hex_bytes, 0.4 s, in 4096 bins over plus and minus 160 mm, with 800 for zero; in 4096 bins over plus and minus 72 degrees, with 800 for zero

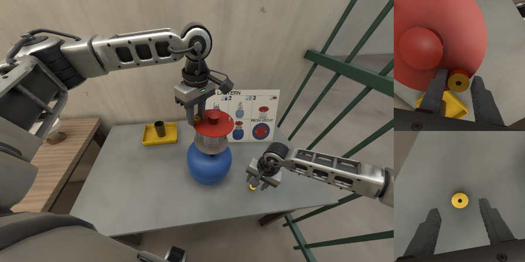R 249 550 238, 0 100 0, -82 1 57, 51. L -3 270 329, 0 100 0, -72 0 -69, 32. Base. Head 17 45. Camera 610, 0 71 71, 100 0 0

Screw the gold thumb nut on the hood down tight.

80080080080080080089A8077FF7FA7FB7FC24AB45800800800800800
